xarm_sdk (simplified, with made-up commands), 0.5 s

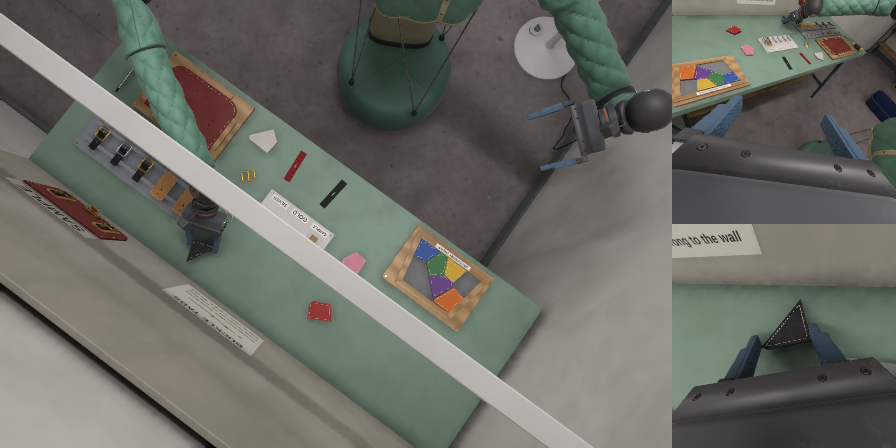R 918 -551 27, 73 -14 -67, -18 -98 0, 67. L 589 261 295, 26 -80 -54, -93 -35 7, 110. Base. Camera 908 -179 1259, -8 0 -100, -12 99 1
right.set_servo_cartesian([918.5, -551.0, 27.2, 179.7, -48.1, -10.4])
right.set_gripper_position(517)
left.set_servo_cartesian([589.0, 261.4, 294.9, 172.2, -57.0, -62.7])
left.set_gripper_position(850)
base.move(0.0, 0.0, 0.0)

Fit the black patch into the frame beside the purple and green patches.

right.set_servo_cartesian([921.7, -497.2, 95.5, 180.1, -48.0, -16.0])
right.set_gripper_position(457)
left.set_servo_cartesian([588.4, 261.5, 295.2, 172.3, -57.1, -62.7])
